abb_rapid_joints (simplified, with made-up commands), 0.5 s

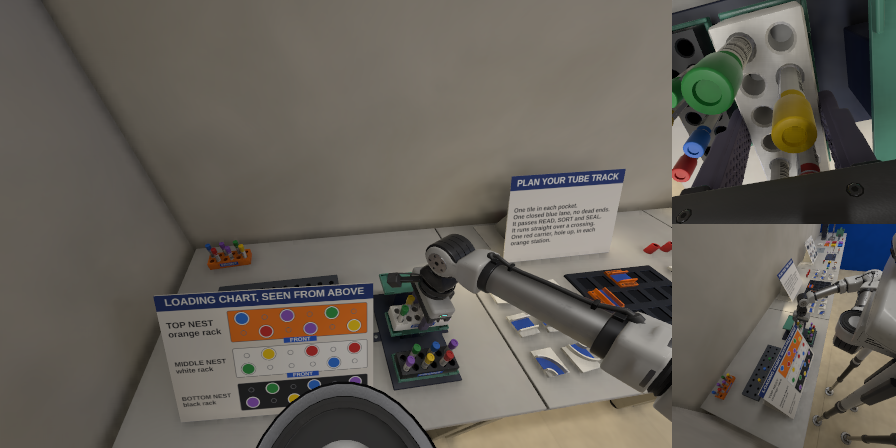R joints 94 105 -99 133 96 -72 114, 549 -169 913, 1 1 -100, 98 22 1, 49. Torso joints 667. Base. Camera 253 8 1465, 74 7 -67, 9 -100 0
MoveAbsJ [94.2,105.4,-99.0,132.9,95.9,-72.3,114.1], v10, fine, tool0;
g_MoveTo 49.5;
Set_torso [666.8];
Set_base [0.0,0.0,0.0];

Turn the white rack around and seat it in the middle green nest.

MoveAbsJ [92.9,105.3,-101.0,133.6,92.5,-71.9,117.3], v30, fine, tool0;
g_MoveTo 40.5;
Set_base [-0.2,-0.2,0.0];
